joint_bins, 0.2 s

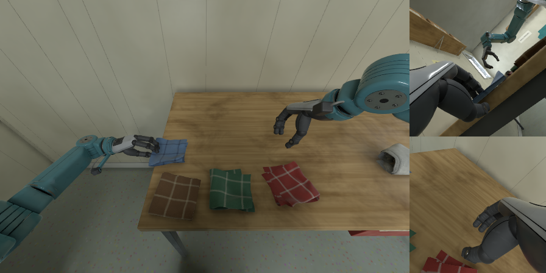R joints 101 66 -75 123 -105 74 -123, 513 -230 923, -10 17 -98, 99 10 -9, 44, tips 15 17 124, 21 76 125, 4 76 125. L joints 53 38 -37 59 143 -82 -99, 555 188 801, 5 -82 -57, -3 57 -82, 16, tips 16 -33 123, 21 -63 125, 4 -65 125. Torso joints 172. Base. Head 0 45. Camera 211 0 1227, 71 0 -71, 0 -100 0

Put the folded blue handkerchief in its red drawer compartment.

128 128 128 128 128 128 128 118 128 128 128 128 128 128 128 128 128 128 128 128 130 128 130 129 36 128 125 128 128 132 128 128 131 129 128 128 128 128 128 128
